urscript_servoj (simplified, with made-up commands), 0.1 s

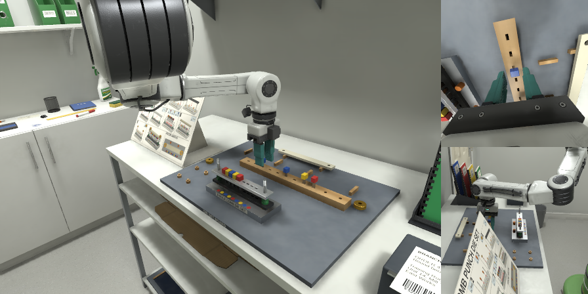R joints -74 71 96 95 -70 -86 67, 753 169 61, 0 0 -100, 100 -1 0, 34. Torso joints 486. Base. Camera 169 -333 443, 58 71 -40, 75 -66 -7
servoj([-1.2872, 1.2348, 1.6766, 1.6612, -1.2256, -1.5007, 1.1742])
rq_move(163)
set_torso([0.486])
set_base([0.000, 0.000, 0.0000])

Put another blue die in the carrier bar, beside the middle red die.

servoj([-1.2894, 1.2332, 1.6791, 1.6621, -1.2224, -1.4989, 1.1747])
rq_move(255)
